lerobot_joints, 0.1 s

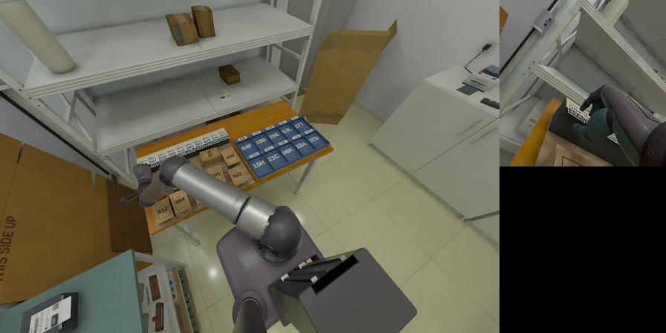R joints -33 87 19 55 40 -62 -39, 711 399 848, 71 0 -71, 71 0 71, 17, tips 15 24 124, 16 69 125, 6 44 74, -10 40 66, -21 39 60. Torso joints 745. Base. Camera 5 122 1618, 49 -27 -83, -47 -88 0
{"j1.pos": -32.7, "j2.pos": 87.1, "j3.pos": 18.8, "j4.pos": 55.3, "j5.pos": 39.6, "j6.pos": -61.9, "j7.pos": -38.6, "grip.pos": 18, "thumb_x.pos": 15.1, "thumb_y.pos": 24.5, "thumb_z.pos": 124.4, "index_x.pos": 15.5, "index_y.pos": 69.0, "index_z.pos": 125.3, "middle_x.pos": 6.3, "middle_y.pos": 43.7, "middle_z.pos": 74.3, "ring_x.pos": -9.9, "ring_y.pos": 39.7, "ring_z.pos": 66.2, "little_x.pos": -21.3, "little_y.pos": 39.3, "little_z.pos": 59.7, "t1.pos": 744.9, "forward.pos": 0.0, "left.pos": 0.0, "turn_left.pos": 0.0}

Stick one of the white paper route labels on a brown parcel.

{"j1.pos": -32.4, "j2.pos": 89.7, "j3.pos": 18.6, "j4.pos": 49.0, "j5.pos": 39.9, "j6.pos": -58.5, "j7.pos": -40.6, "grip.pos": 12, "thumb_x.pos": 15.1, "thumb_y.pos": 28.5, "thumb_z.pos": 124.3, "index_x.pos": 15.5, "index_y.pos": 65.0, "index_z.pos": 125.3, "middle_x.pos": 6.3, "middle_y.pos": 43.9, "middle_z.pos": 74.9, "ring_x.pos": -10.0, "ring_y.pos": 39.8, "ring_z.pos": 66.7, "little_x.pos": -21.0, "little_y.pos": 39.3, "little_z.pos": 59.8, "t1.pos": 744.9, "forward.pos": 0.0, "left.pos": 0.0, "turn_left.pos": 0.0}
